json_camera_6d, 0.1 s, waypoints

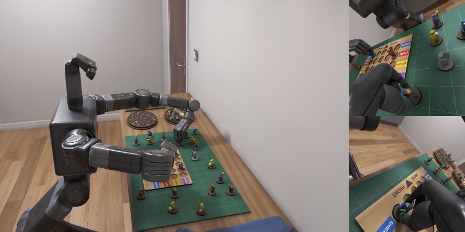R -97 283 1406, 0 89 46, -52 -39 76, 5, tips 15 32 124, 16 60 125, 6 44 69, -10 41 61, -21 40 56. L 31 144 1718, 1 91 41, 71 -30 64, 5, tips 15 -32 125, 16 -60 126, 7 -43 74, -10 -40 66, -22 -39 59. Base. Camera 875, -1 -91 -41
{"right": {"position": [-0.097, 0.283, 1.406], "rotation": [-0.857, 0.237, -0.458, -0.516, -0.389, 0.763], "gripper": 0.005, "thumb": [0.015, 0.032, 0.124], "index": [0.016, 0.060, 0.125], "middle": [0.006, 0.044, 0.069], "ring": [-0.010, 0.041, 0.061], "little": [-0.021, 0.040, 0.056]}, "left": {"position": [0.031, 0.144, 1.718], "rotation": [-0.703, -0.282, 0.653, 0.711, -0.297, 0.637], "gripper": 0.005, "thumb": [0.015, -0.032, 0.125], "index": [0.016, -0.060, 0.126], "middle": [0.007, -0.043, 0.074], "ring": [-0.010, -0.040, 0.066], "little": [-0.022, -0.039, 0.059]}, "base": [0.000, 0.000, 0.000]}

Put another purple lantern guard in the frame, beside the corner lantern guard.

{"right": {"position": [-0.097, 0.283, 1.406], "rotation": [-0.857, 0.240, -0.456, -0.515, -0.389, 0.764], "gripper": 0.000, "thumb": [0.016, 0.034, 0.124], "index": [0.017, 0.056, 0.125], "middle": [0.006, 0.043, 0.070], "ring": [-0.010, 0.041, 0.062], "little": [-0.021, 0.040, 0.056]}, "left": {"position": [0.031, 0.144, 1.717], "rotation": [-0.710, -0.284, 0.645, 0.704, -0.296, 0.645], "gripper": 0.000, "thumb": [0.016, -0.036, 0.124], "index": [0.016, -0.057, 0.125], "middle": [0.007, -0.043, 0.073], "ring": [-0.010, -0.040, 0.065], "little": [-0.021, -0.039, 0.059]}, "base": [0.000, 0.000, 0.000]}
